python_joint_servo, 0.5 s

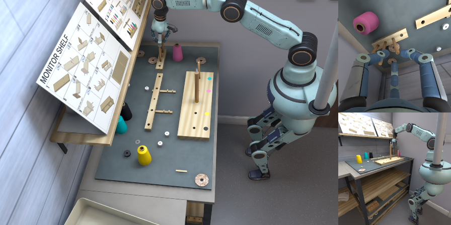R joints 16 50 41 3 76 -48, 659 -191 1042, 11 -2 -99, 85 52 8, 30, tips 0 -23 147, 20 12 146, -20 11 146. Torso joints 283. Base. Camera 463 1076 2053, 9 -61 -79, -100 -6 -8
arm.servo_j([0.286, 0.865, 0.722, 0.049, 1.320, -0.840])
arm.gripper.move(0.030)
arm.move_thumb(0.000, -0.023, 0.147)
arm.move_index(0.020, 0.012, 0.146)
arm.move_middle(-0.020, 0.011, 0.146)
torso.move(0.283)
base.move(0.000, 0.000, 0.000)

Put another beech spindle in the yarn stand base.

arm.servo_j([0.265, 0.878, 0.699, 0.029, 1.331, -0.961])
